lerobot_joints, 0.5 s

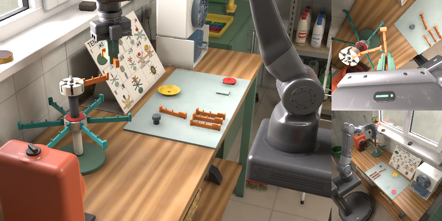R joints -17 35 65 0 81 57, 604 103 316, -1 0 -100, -64 -77 1, 5. Torso joints 537. Base. Camera 2 1255 859, 31 -82 -49, -94 -35 1
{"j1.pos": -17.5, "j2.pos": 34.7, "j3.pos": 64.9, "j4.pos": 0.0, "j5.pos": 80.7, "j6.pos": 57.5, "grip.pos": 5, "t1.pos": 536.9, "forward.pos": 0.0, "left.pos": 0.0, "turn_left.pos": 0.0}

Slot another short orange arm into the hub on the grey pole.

{"j1.pos": -20.3, "j2.pos": 49.0, "j3.pos": 41.4, "j4.pos": -0.2, "j5.pos": 89.4, "j6.pos": 78.2, "grip.pos": 0, "t1.pos": 536.9, "forward.pos": 0.0, "left.pos": -0.1, "turn_left.pos": 0.0}
